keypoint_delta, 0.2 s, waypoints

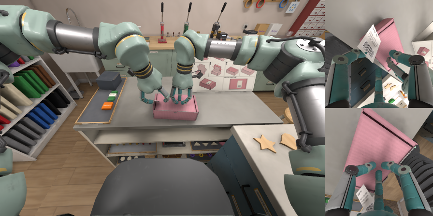R 85 351 399, -1 100 -5, -8 -5 -100, 15, tips 0 -16 147, 13 8 146, -13 7 146. L -16 298 366, 27 91 30, 8 -33 94, 57, tips 0 36 147, 34 -20 146, -29 -17 147. Base. Head 0 45. Camera 1299, 0 71 70, 100 0 0

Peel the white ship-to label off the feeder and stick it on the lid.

R500508493500499502501502511t500500500i500500500m500500501 L442477531489513503485508449t500509500i517491498m491495500 B500500500
